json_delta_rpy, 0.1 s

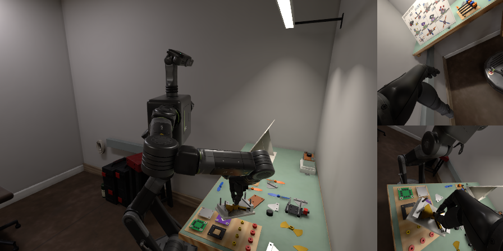R 326 -351 998, 0 1 -100, -43 90 1, 0, tips 15 40 124, 16 54 125, 6 45 63, -10 43 56, -22 42 51. L -100 491 954, 0 0 -100, -100 0 0, 96, tips 15 12 123, 21 -106 124, 4 -106 125, -13 -107 122, -28 -104 102. Base. Camera 279 -1036 1463, -18 95 -25, 98 19 0

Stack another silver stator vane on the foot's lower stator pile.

{"right": {"position": {"x": 4.6, "y": 8.6, "z": -0.5}, "rotation": {"roll": 0.0, "pitch": 0.0, "yaw": 0.7}}, "left": {"position": {"x": -0.5, "y": -0.4, "z": 0.2}}, "base": {"forward": 0.2, "left": -3.3, "turn_left": -1.1}}
